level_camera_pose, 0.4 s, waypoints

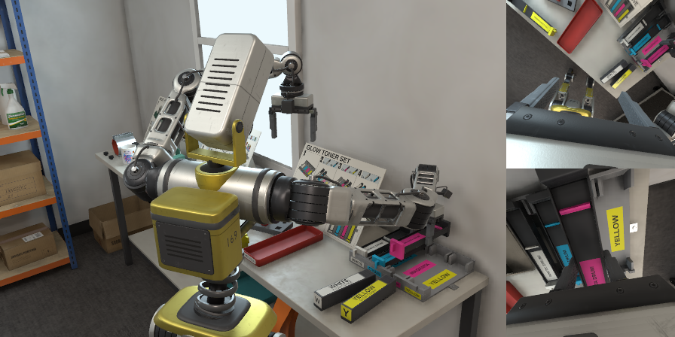R 476 778 1344, -3 100 -2, 58 0 -82, 46. L 92 430 1366, 0 100 0, 90 0 -43, 110. Base. Camera 901, -2 36 93, 100 6 0
R619695586497600498558500418046 L523607591500600500590500457110 B500500500

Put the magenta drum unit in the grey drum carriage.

R620704586495600497557500418036
